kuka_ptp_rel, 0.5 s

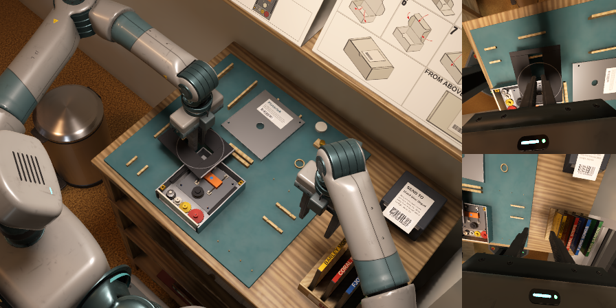R joints 105 60 -84 117 106 -103 59, 499 -331 186, 0 0 -100, 1 -100 0, 56. L joints 95 22 -90 112 -85 92 -3, 516 42 76, 0 4 -100, 100 -5 0, 13. Torso joints 561. Base. Camera -27 -510 1331, 40 32 -86, 67 -74 3

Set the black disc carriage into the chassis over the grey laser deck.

R: PTP_REL {A1 0.08, A2 -0.05, A3 0.03, A4 -0.06, A5 0.08, A6 -0.08, A7 0.01}
L: PTP_REL {A1 -0.93, A2 -3.90, A3 1.54, A4 2.77, A5 -0.63, A6 -0.62, A7 -47.33}
L: GRIP(16.4)
SET_torso({t1 -0.9})
